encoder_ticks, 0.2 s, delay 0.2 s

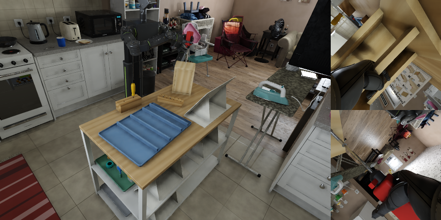R joints 80 30 -71 105 45 -28 -54, 595 69 1235, 95 32 -5, -32 94 -11, 30, tips 12 -1 106, 22 45 100, 4 38 100, -12 39 99, -24 48 90. L joints 51 33 -88 94 -45 -46 14, 618 72 934, 96 28 -1, -28 95 11, 0, tips 16 -64 75, 20 -49 101, 5 -30 74, -9 -20 59, -24 -89 85. Torso joints 771. Base. Camera 1511 -1262 1646, -54 62 -57, 72 69 7
2960,2384,1240,3244,2557,1730,1428,30,12,-1,106,22,45,100,4,38,100,-12,39,99,-24,48,90,2628,2422,1048,3112,1537,1529,2205,0,16,-64,75,20,-49,101,5,-30,74,-9,-20,59,-24,-89,85,771,0,0,2048

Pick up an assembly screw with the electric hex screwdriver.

2952,2384,1240,3247,2548,1729,1431,15,10,23,108,16,32,93,5,31,95,-9,32,93,-20,42,87,2617,2419,1054,3106,1502,1528,2234,0,24,-76,51,17,-36,96,5,-25,64,-10,-18,53,-24,-89,85,771,0,0,2048
